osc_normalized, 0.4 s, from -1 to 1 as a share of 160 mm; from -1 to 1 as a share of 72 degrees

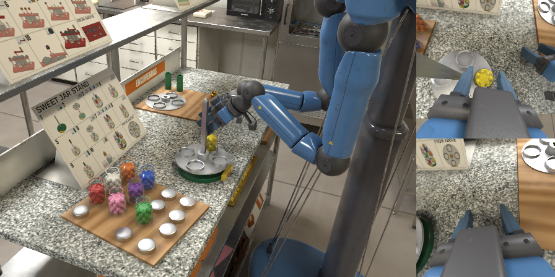R 506 -216 915, 77 0 -64, 0 -100 0, 62. L 450 -17 984, 60 -24 -77, -38 -92 -1, 55. Base. Camera 359 1175 1623, 7 -87 -50, -99 -11 4

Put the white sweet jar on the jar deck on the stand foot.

[0.000, 0.000, 0.000, 0.000, 0.000, 0.000, -0.31, -0.169, 0.102, 0.134, 0.000, 0.007, -0.007, -0.16, 0.000, 0.000, 0.000]
